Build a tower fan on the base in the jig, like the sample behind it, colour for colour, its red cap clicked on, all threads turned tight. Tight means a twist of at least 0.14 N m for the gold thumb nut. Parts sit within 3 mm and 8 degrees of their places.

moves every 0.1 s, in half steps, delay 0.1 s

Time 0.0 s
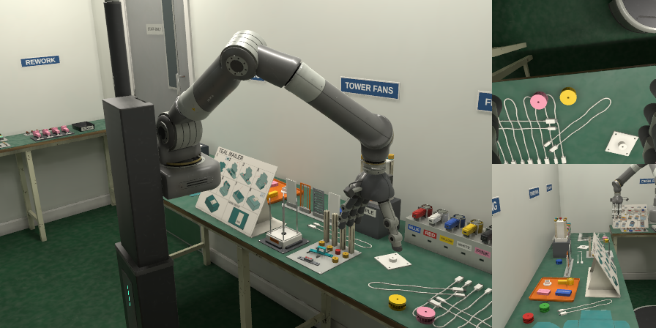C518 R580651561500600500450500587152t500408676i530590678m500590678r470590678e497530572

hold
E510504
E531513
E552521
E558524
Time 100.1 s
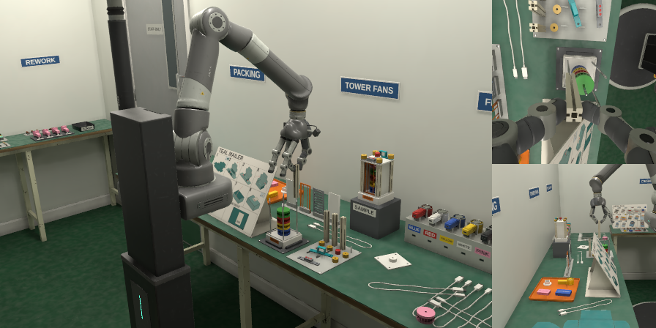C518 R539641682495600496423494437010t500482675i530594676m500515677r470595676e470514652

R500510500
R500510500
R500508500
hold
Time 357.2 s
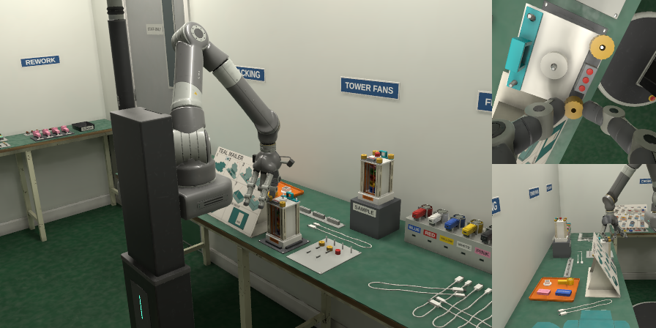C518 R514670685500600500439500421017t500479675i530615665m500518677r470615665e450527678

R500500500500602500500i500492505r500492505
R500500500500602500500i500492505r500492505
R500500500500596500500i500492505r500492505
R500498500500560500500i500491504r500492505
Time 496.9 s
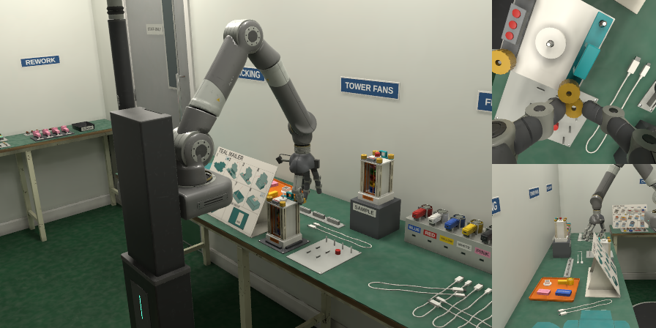C518 R544671683500600500544500590010t500481675i530594676m500514676r470595676e495522652

R456468542500466500500t500505498m500496499
R457472538500474500500t500504499m500496499
R461474533499482502500
R469480528499490502500m500496499
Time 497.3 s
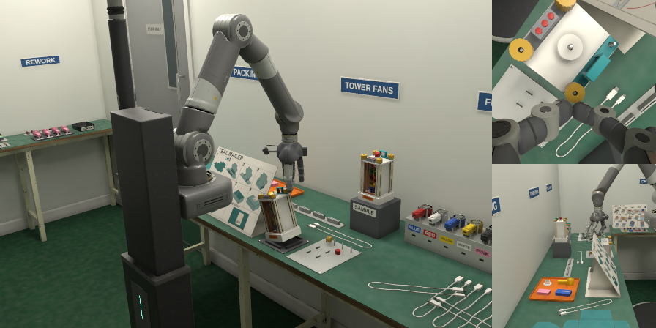C518 R534663692501600500521500598000t500487673i530594676m500507674r470595676e487518651

R481490517t500504499m500495499
hold
hold
R500500500t500505499m500495498
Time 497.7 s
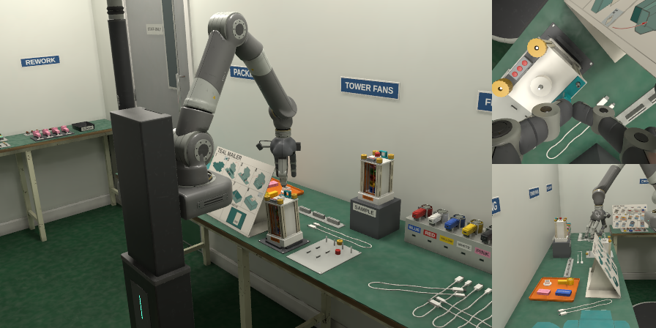C518 R529661696500600499517501599000t500487674i530594676m500507675r470595676e484517651

Rt500501501i500495502m500500501r500494502
Rt500497502i500518491m500505503r500517491
Rt500489502i500527485m500514503r500531480
Rt500487501i500529481m500516502r500529481
Ri500514489
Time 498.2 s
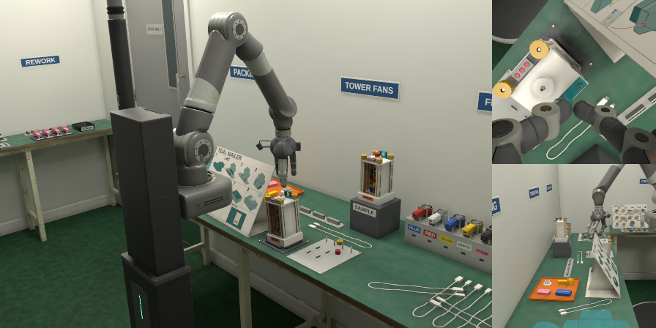C518 R529661696500600499517501599005t500484676i530609669m500512677r470609669e484517651

Ri500505495m500506500
Ri500503497
Ri500506495
hold
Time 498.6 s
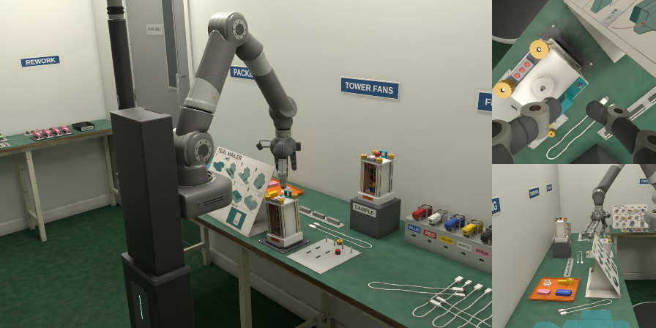C518 R529661696500600499517501599027t500474676i530618663m500524678r470624657e484517651

Ri500505496
Ri500503497
hold
hold
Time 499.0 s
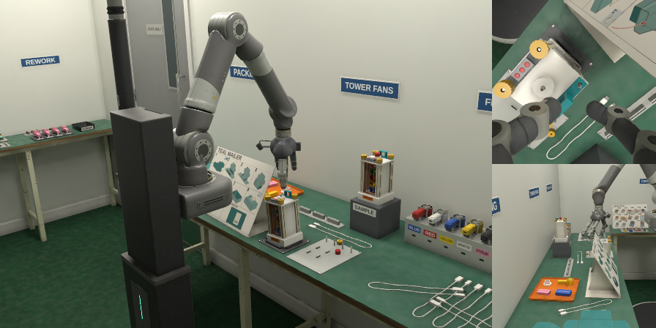C518 R529661696500600499517501599027t500474676i530624658m500524678r470624657e484517651

R500480500t500498500m500502500
R505464498500498500500
R526478486500492500500
R550504477500484500500
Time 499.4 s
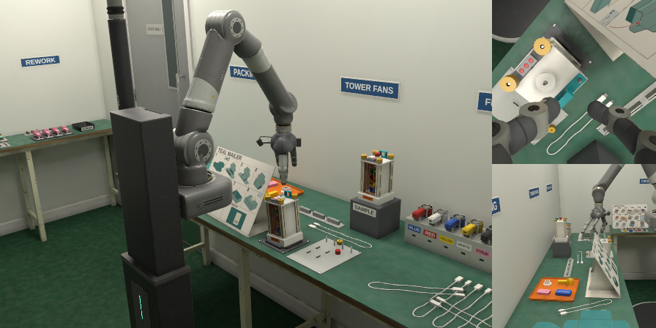C518 R530656696500600500515500599030t500472676i530625657m500525678r470624657e483515648

R562528473500474500500
R565542472500466500500
R569552467500464500500
R574560464500466500500
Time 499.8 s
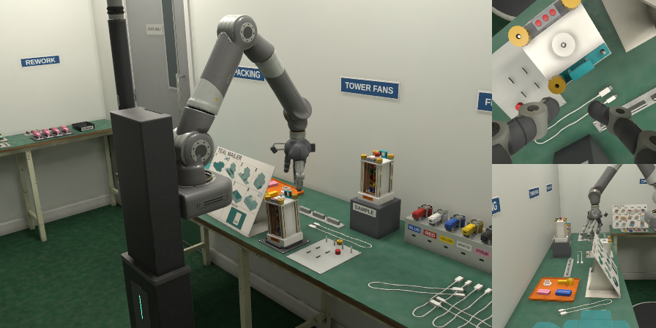C518 R544663690500600499493501600031t500472676i530625657m500526678r470624657e492519648

R578564463501466498500
R578564463501468498500
R574564464503468499500
R571566465503466499500
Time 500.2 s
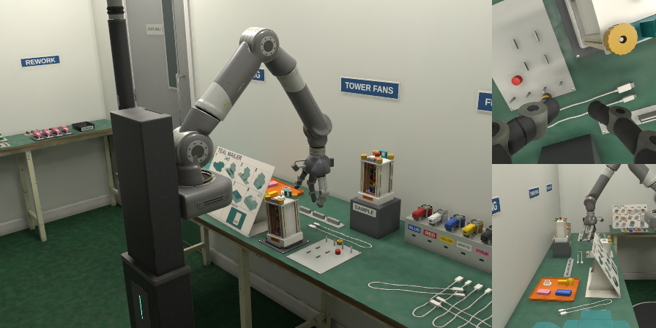C518 R561677682499600499468500595031t500472676i530625657m500526678r470624657e508529648

R566566468501464498500
R558564473501466498500
R550566479501474498500
R540568482501480498500
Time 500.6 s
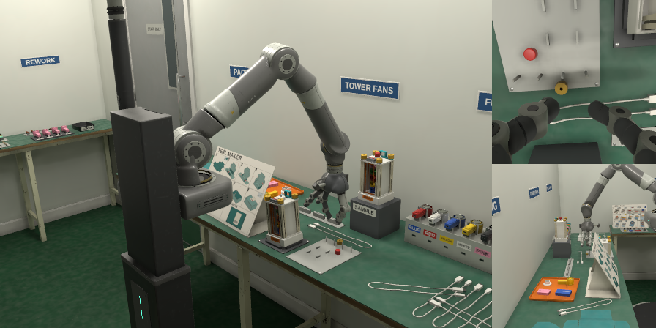C518 R575692675499600500445500583031t500472676i530625657m500526678r470624657e523542644

R525554489501486498500
R510534495501492498500
R503514499
hold
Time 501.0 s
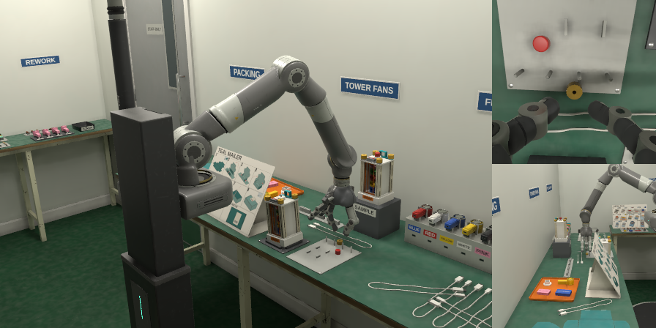C518 R580702673500600500437500578031t500472676i530625657m500526678r470624657e531552643

R500500500500500500500
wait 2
R498506499
R496514499
R496524499
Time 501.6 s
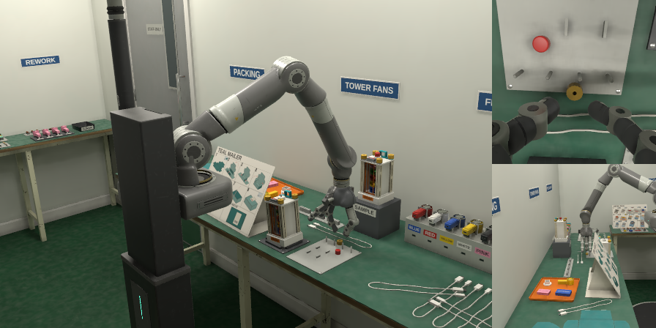C518 R580703673500600500437500578031t500472676i530625657m500526678r470624657e532553643

R498528499
R500530500
R502528501
R500522500
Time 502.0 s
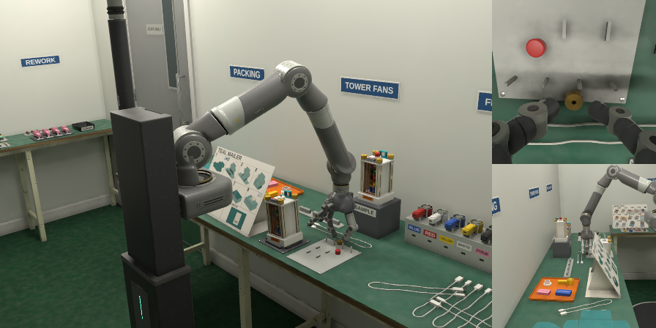C518 R579709673500600500437500578031t500472676i530625657m500526678r470624657e534557644

R500514500
hold
hold
hold
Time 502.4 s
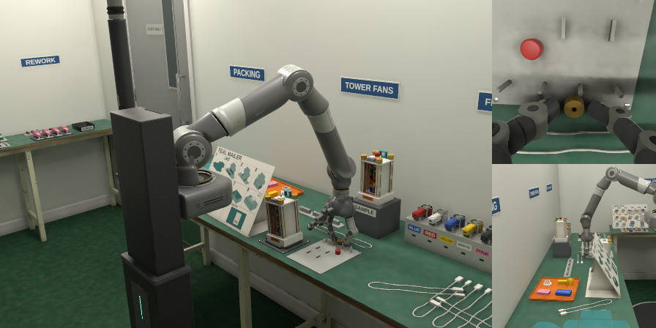C518 R579712673500600500437500578031t500472676i530625657m500526678r470624657e535560645

Rt500506500m500495500
hold
Rm500495500
Rt500506500m500495500
Rt500505500m500495500
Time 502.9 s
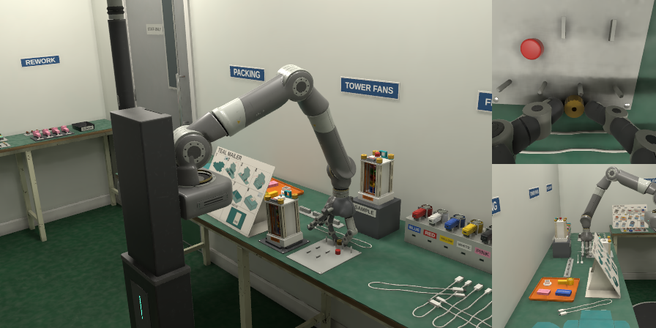C518 R579712673500600500437500578021t500477676i530625657m500521678r470624657e535560644

Rt500502499m500498499
Rt500504498i500497503m500493497r500497503
Rt500507497i500493506m500488495r500493506
Rt500508497i500493506m500486495r500493506
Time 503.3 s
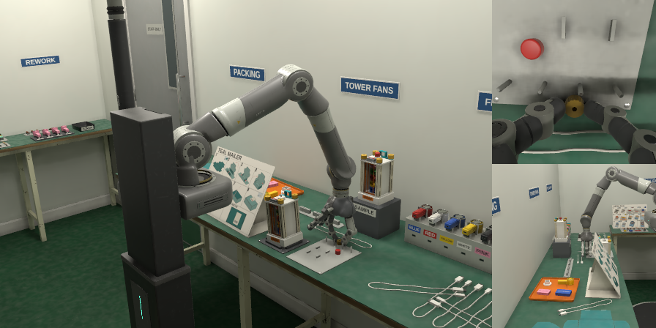C518 R579712673500600500437500578019t500478676i530625657m500520678r470624657e535560644

Rt500509497i500492506r500492506
Ri500492506r500492506
Ri500492506r500492506
Ri500492505r500492505
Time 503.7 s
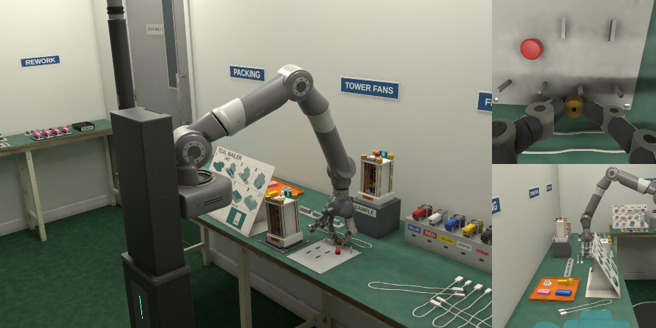C518 R579712673500600500437500578017t500479676i530615665m500519678r470615665e535560644

R500492500i500492505r500492505
R500476500i500492505r500492505
R500458500i500492505r500492505
R500446500500504500500
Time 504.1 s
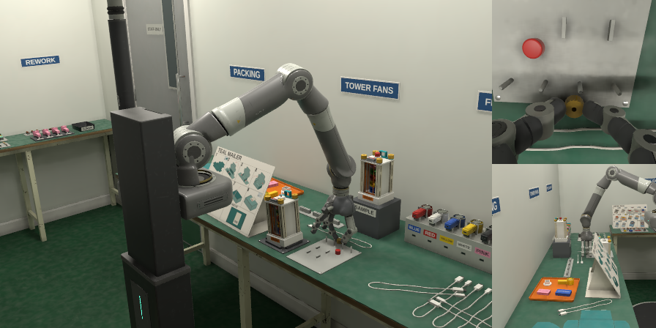C518 R579711673500600500437500578017t500479676i530606671m500519678r470606671e534558644

R500436500500514500500
R500424500500526500500
R499416502499532502500
R497414501499534502500e456446504
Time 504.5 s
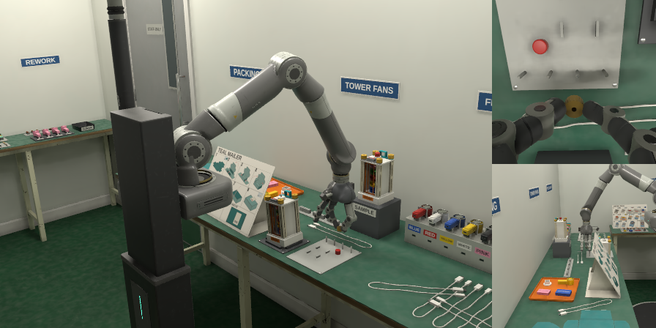C518 R579696673501600500446500584017t500479676i530600675m500519678r470599675e528548642

R490420505499536502500
R477430511499536502500
R460444518500534500500
R445456525498534499500
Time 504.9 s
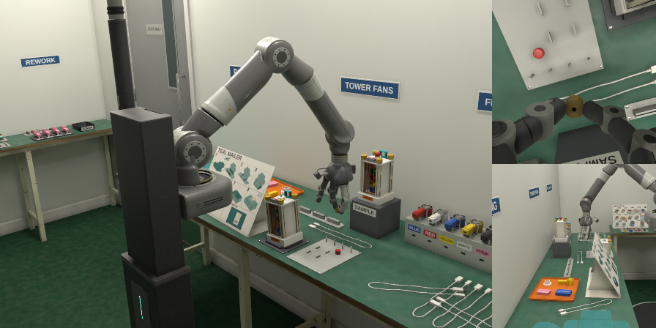C518 R578680674500600500467500594017t500479676i530600675m500519678r470599675e518536643

R432466532497534501500
R427470534499534502500
R427472534499536502500
R425472533500536500500
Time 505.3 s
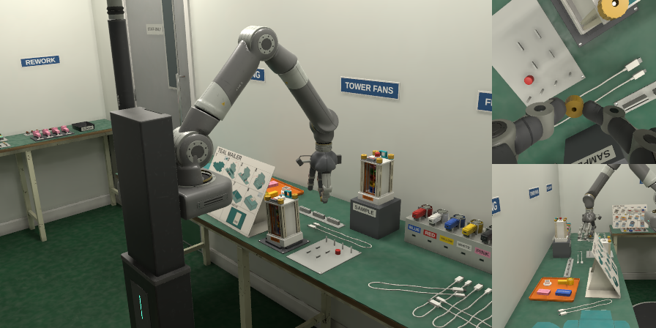C518 R565671680500600500493500600017t500479676i530600675m500519678r470599675e506527647

R424472535500534500500
R424470535499534502500
R424470535499534502500
R427472534499534502500
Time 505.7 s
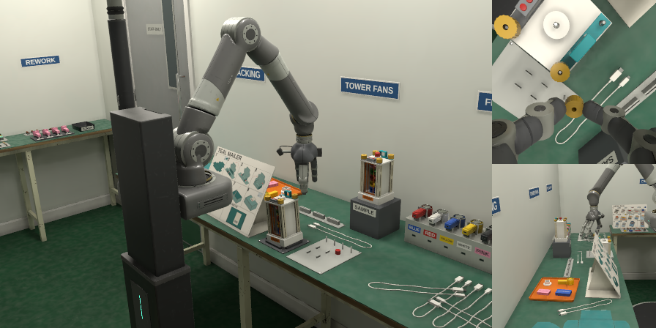C518 R546663688500600500524500597017t500479676i530600675m500519678r470599675e493520650

R435480530499532502500
R447490524500530500500
R464500517500524500500
R480510510499516502500
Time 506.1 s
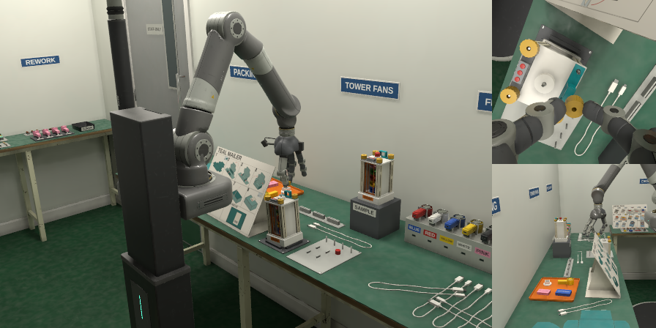C518 R531659695501600500547500588017t500479676i530600675m500519678r470599675e482516651

R492512504
R497506501
R498500499502500501500
hold
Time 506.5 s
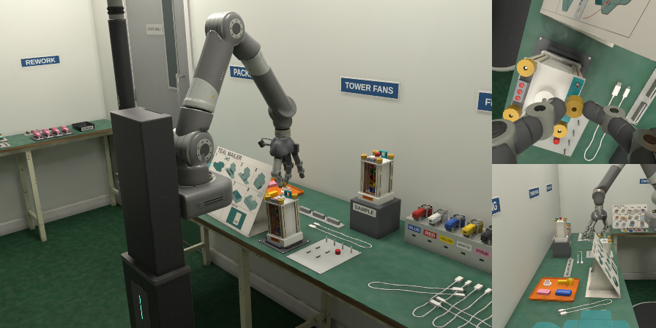C518 R529661697500600500554501584017t500479676i530600675m500519678r470599675e482517652

hold
R502502501
R500506500
R500510500
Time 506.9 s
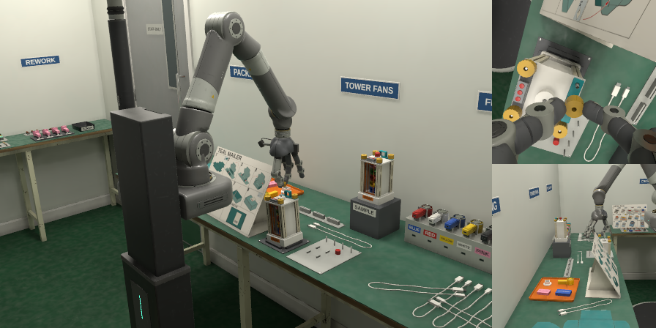C518 R528660696500600500554500584017t500479676i530600675m500519678r470599675e482516652

R500510500
R500510500
R500510500
R500510500
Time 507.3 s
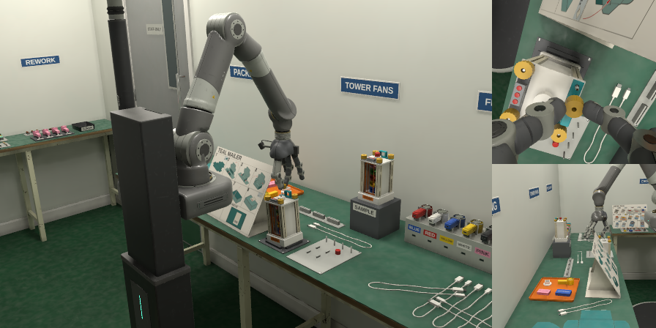C518 R529663697500600500554500584017t500479676i530600675m500519678r470599675e483517653

R500510500
R500512500
R501512498
R500500500
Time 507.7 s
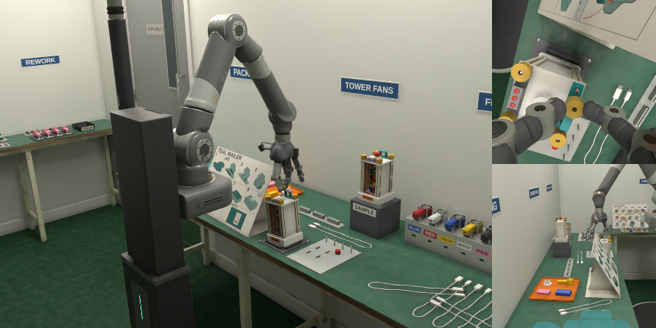C518 R528665697500600500554500584016t500480676i530600675m500519678r470599675e484518655

R503496499
hold
hold
hold
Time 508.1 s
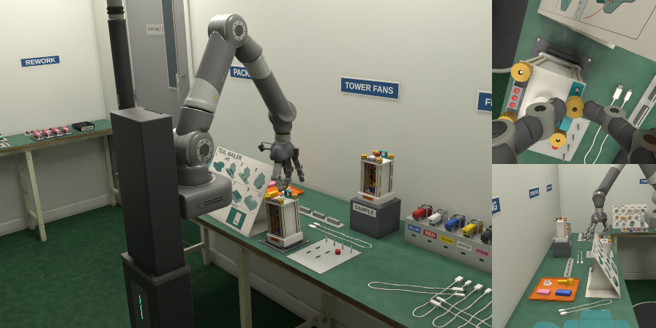C518 R529665697500600500554500584017t500480675i530600675m500519678r470599675e484518654

hold
R501502498
R501504498503500503500
R501508498506500506500
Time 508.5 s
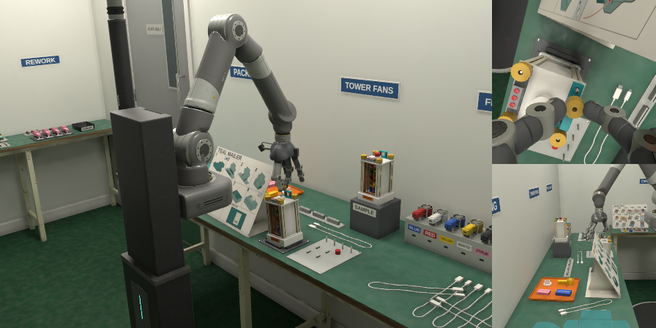C518 R529665697500600500554500584017t500480675i530600675m500519678r470599675e484518654

R501512496508500507500
R504514495510502508500
R500498500498500499500
hold
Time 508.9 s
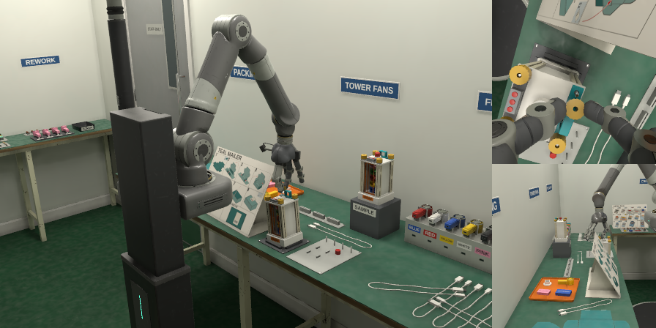C518 R528666697495600506554498584016t500481675i530600675m500520678r470599675e488519652

R497498503497500497500
hold
hold
hold
